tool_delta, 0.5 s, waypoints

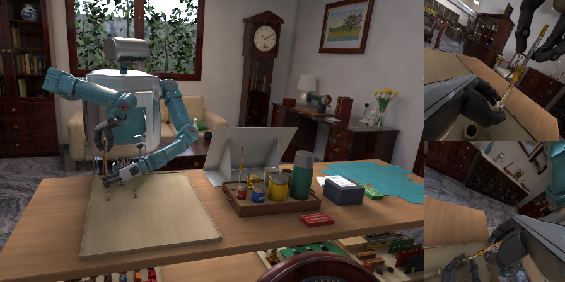R -414 391 1157, 0 100 0, -90 0 44, 18, tips 16 30 124, 24 63 125, 6 63 125. L -409 524 1156, -90 41 13, 14 0 99, 23, tips 15 -27 124, 24 -66 125, 7 -66 125. Base. Camera 1391, 2 28 96, 100 -6 0

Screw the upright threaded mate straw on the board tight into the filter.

R499500528500500498499t500500501i501501500m500501500 L499500501500500500499i500499500m500500500 B500500500
